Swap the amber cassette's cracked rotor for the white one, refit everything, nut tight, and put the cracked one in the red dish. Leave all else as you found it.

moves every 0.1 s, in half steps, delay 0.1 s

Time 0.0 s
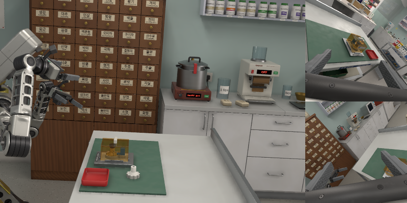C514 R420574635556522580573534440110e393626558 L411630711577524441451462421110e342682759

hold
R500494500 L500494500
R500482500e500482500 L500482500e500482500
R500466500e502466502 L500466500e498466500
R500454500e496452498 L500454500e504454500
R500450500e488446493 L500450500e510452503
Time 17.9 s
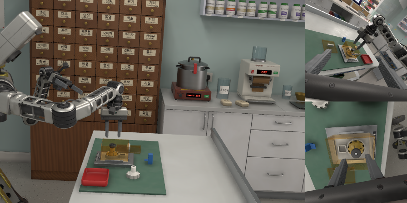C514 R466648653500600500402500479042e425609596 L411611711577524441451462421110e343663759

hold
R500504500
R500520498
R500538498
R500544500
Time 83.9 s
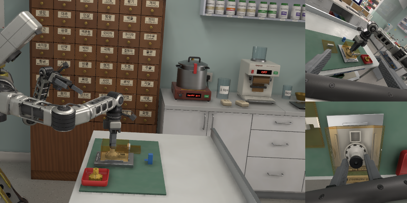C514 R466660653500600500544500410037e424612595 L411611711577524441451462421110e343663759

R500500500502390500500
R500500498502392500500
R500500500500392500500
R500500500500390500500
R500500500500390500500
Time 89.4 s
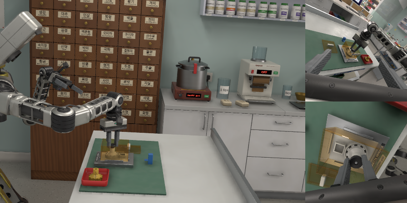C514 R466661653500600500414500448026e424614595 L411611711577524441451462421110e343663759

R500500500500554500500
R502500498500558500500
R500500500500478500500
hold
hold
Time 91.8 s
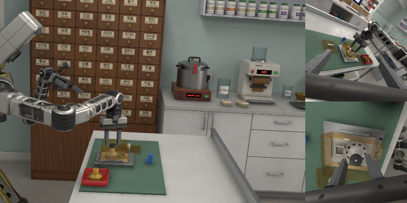C514 R466655653502600499410502456042e424611595 L411611711577524441451462421110e343663759

R538470498493470490496
R546484497491466487500
R546492497493466488500
R548498497493468488500
R554498499491468485500
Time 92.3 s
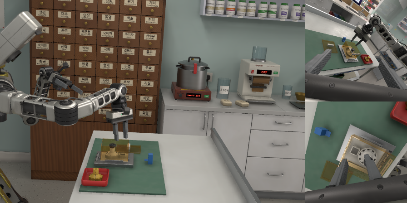C514 R478651653514599494428506431038e426608600 L411611711577524441451462421110e343663759

R558498499491466485500
R558500497493466488500
R558500497493468488500
R558498499493468486500
R556498499493466486500
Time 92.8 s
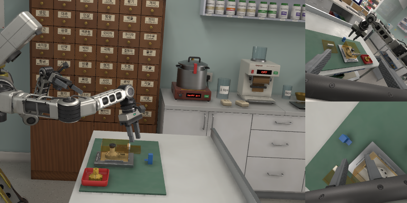C514 R494650652528596493454507411038e428606605 L411611711577524441451462421110e343663759

R552500499491466485500
R548504499491466485500
R542506500493466488500
R538518500493468488500
R534530502493468488500
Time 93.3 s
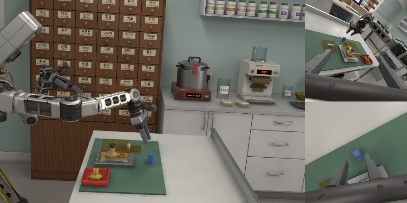C514 R507652652542591497486504401038e428607608 L411611711577524441451462421110e343663759

R522540501493470488500
R508542500495474490500
R500528500496486494500
hold
R500500502
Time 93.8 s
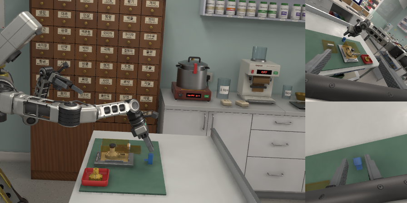C514 R510660652548588501504499400038e427611606 L411611711577524441451462421110e343663759

hold
R500504500
R502524500
R502546500
R502546500502498500500
R500534500
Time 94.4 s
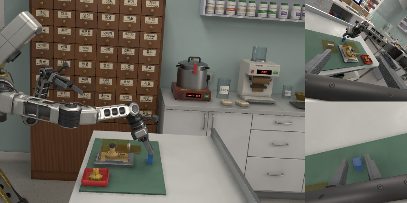C514 R510667653548588502504500400038e427615606 L411611711577524441451462421110e343663759

R500516498500500500500
hold
R500500500
hold
R500500500500500500476
hold
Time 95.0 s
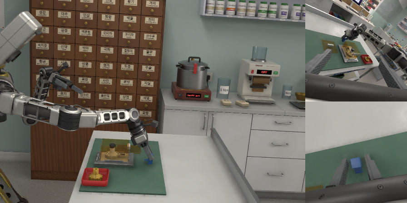C514 R510670652548588502504500400038e427616607 L411611711577524441451462421110e343663759

hold
hold
R500494500
R500464500
R500428500
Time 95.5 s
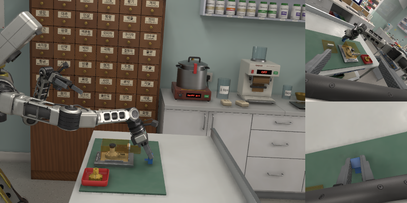C514 R510669652548588502504500400019e427615607 L411611711577524441451462421110e343663759

R498406500
R492400502
R470408502
R444424503
R418454503e481478445
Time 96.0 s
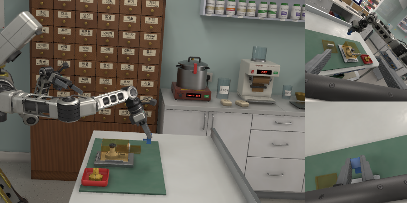C514 R503642653548587502504500400019e426605601 L411611711577524441451462421110e343663759

R402486504
R398514504
R408536505
R440566502
R472588500
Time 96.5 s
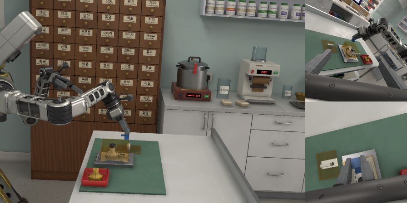C514 R480647654549587502504500400019e421606588 L411611711577524441451462421110e343663759

R490582501
R498558502
R500528500
hold
R500500500
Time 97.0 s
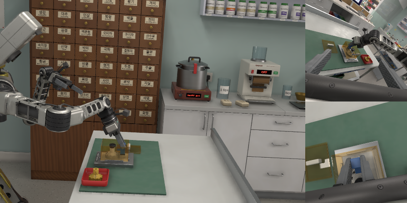C514 R479660654548588502504500400019e421611588 L411611711577524441451462421110e343663759

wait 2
R500504500
R500510500
R500512500
R500512500
R500512500
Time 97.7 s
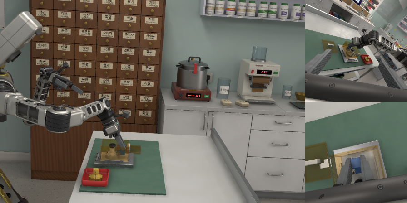C514 R479662654548588502504500400019e421612588 L411611711577524441451462421110e343663759

R500512500
R500510500
R498510500
hold
R500502500
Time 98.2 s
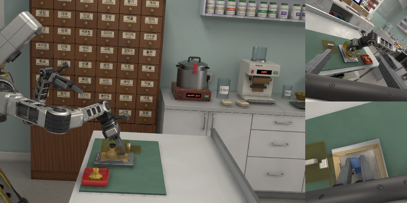C514 R479665654548588502504500400019e421613588 L411611711577524441451462421110e343663759

hold
hold
R500502500500500500519
hold
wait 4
R500470500
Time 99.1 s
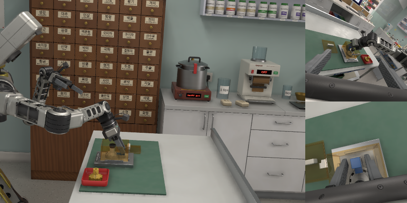C514 R478665654548588502504500400038e421613588 L411611711577524441451462421110e343663759

R500438502e504472502
R502420508e508462508
R503420520500500502500e513466521
R507442551e523480549
R511466579500500502526
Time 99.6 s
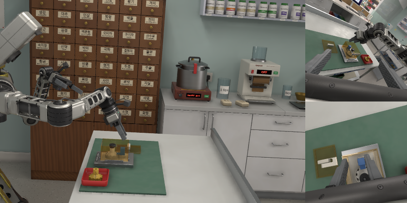C514 R479647660547588502504500400038e424606593 L411611711577524441451462421110e343664759

R513486591
R513498593500502502500
R511510591
R511524587
R508550563
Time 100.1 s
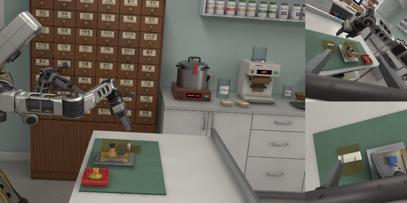C514 R482647682546589502503500400064e429605613 L411611711577524441451462421110e343663759

R504574534500500502500
R501576512
R500562502
R500534500
hold
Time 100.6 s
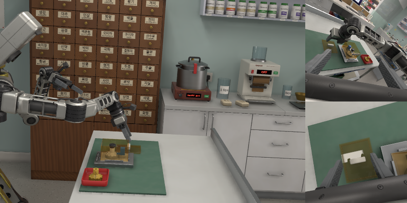C514 R483664689545589501503500400064e429613622 L411611711577524441451462421110e343664759

hold
hold
R500524500
R500544500
R498544500
R500530500
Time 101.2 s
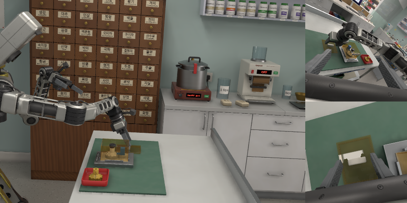C514 R483670689545589501503500400064e429615623 L411611711577524441451462421110e343664759

R500516500
R500506500
hold
hold
R500500500500500500474
hold
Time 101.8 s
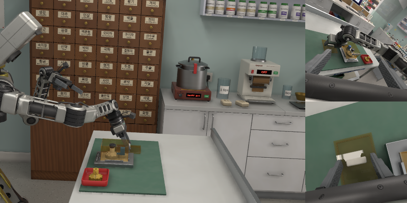C514 R483673689545589501503500400059e429617623 L411611711577524441451462421110e343664759

hold
hold
R500494500500500500494
R500468500
R500436500502500500500
R500416498502500502500
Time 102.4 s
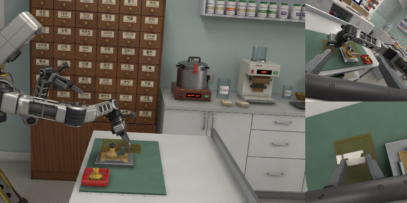C514 R483668689545589502503500400043e429614622 L411611711577524441451462421110e343664759

R498408496
R493410484502500502500
R486422465502500502500e500460458
R478448439502500502500
R469474420502500502500
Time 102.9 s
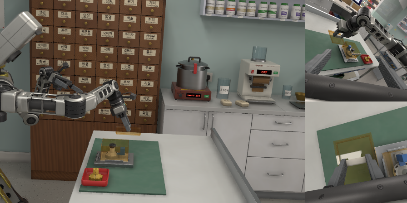C514 R481645684544590504504502400043e429604613 L411611711577524441451462422110e343663759

R467492412502500502500
R467500412502500504500
R465506412502500504500
R467508416502500502500
R477522443
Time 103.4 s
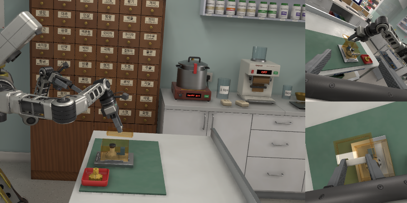C514 R472644662542591506504504400043e423605592 L411611711577524441451462422110e343663759

R490532471500500502500
R497524490
hold
hold
hold
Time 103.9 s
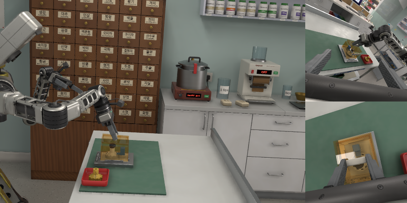C514 R469649653541591506504505400043e419607584 L411611711577524441451462421110e343663759

hold
R500504502
R500508502
R500508500
R500506500
R502504498
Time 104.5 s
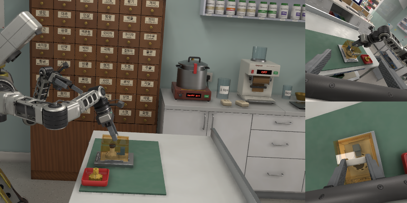C514 R469650654541591506504505400043e419608584 L411611711577524441451462421110e343663759

R504502498
hold
R500502498
R500504500498500498500
R500506500494500496500
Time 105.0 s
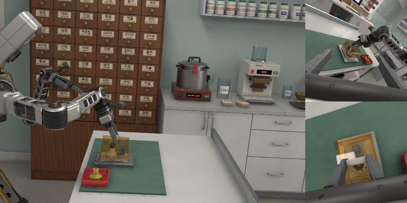C514 R470651653541591506504505400043e419608584 L411611711577524441451462421110e343663759

R498508502494500494500
R498510504494500494500
R498508502
hold
hold
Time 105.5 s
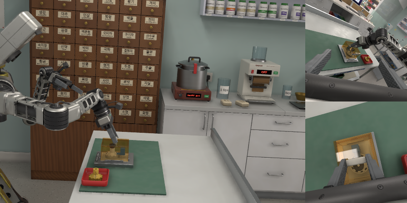C514 R469653654545589502504500400043e419609585 L411611711577524441451462421110e343663759

hold
R500500500500500500521
hold
hold
R500500500
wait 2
R496464500
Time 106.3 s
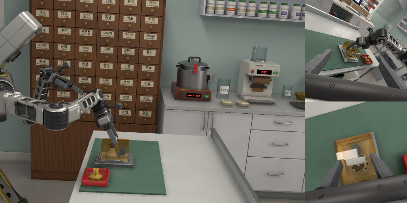C514 R469653654545589502504500400064e419609585 L411611711577524441451462421110e343663759

R488428499500500500540
R468412498500500500540
R450416497500500500538e494462492
R448428497
R456444499
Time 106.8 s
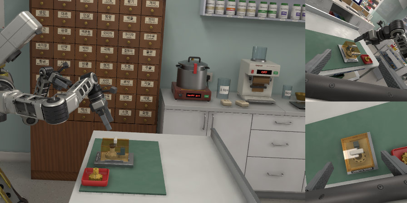C514 R460632653546589502504500400110e419600584 L411611711577524441451462421110e342663759

R476470501
hold
hold
hold
hold
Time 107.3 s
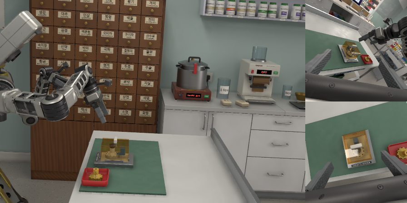C514 R457628653545589502504500400110e419599584 L411611711577524441451462421110e342663759

hold
hold
hold
hold
hold
